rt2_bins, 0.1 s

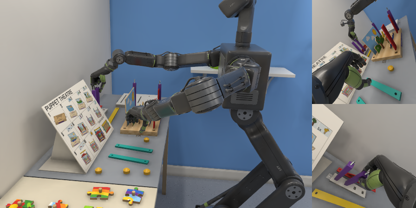R 737 -193 976, 9 0 -100, 100 1 9, 4, tips 15 31 124, 16 58 125, 7 44 67, -10 40 59, -21 40 53. L 450 128 922, 25 -35 -90, -52 74 -43, 45, tips 15 -17 124, 21 -77 125, 4 -77 125, -12 -78 122, -27 -79 109. Base. Camera 260 1255 1413, 10 -94 -32, -99 -11 2

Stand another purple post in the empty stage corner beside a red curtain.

0 128 128 134 128 128 128 255 128 128 128 128 128 128 128 128 127 128 128 128 128 129 128 128 128 128 128 128 128 134 128 128 128 128 128 128 128 128 128 128 128 128 128 128 128 128 128 128
